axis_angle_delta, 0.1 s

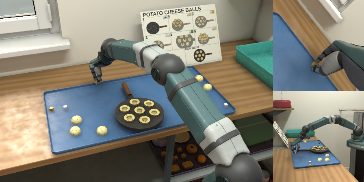R 773 -280 49, 0 0 -100, 92 -38 0, 1, tips 15 35 125, 16 60 125, 6 44 69. Base. Camera -2 562 775, 46 -68 -57, -83 -56 1

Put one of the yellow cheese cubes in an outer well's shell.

position: 0.0 0.0 0.8; gripper: 0.0; thumb: 0.1 0.6 -0.2; index: 0.1 -0.5 -0.1; middle: 0.0 0.0 -0.3
base: 0.0 0.0 0.0
